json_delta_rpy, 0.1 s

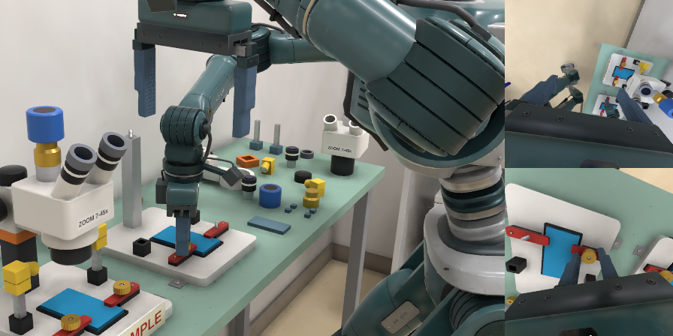R 417 50 30, 0 0 -100, -18 98 0, 33. L 329 366 351, 1 0 -100, 94 -35 1, 110. Base. Camera 175 1018 541, 12 -93 -35, -99 -15 4

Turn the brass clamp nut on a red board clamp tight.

{"right": {"position": {"x": 0.3, "y": 0.1, "z": -0.1}, "rotation": {"roll": 0.0, "pitch": 0.0, "yaw": 12.0}}}
